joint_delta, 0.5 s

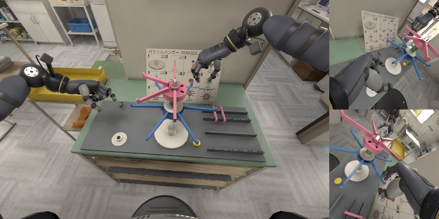R joints 98 45 -91 85 122 -69 -49, 561 -158 289, 0 0 -100, 10 100 0, 30, tips 15 24 125, 24 69 125, 6 69 125, -10 40 65, -22 39 59. L joints 47 66 -44 99 122 -68 16, 467 218 249, -50 -67 -55, -86 45 22, 39, tips 15 -10 124, 15 -84 125, 7 -43 74, -10 -40 66, -22 -39 59. Torso joints 722. Base. Head 0 51. Camera 127 -1 628, 63 0 -78, 0 -100 0

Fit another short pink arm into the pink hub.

R366550483434498545315501t500500500i500501501m500500500r500500501l501500501 L499500500499500500498501t500499500i500500500m500499500r499500500l500500500 B500500500
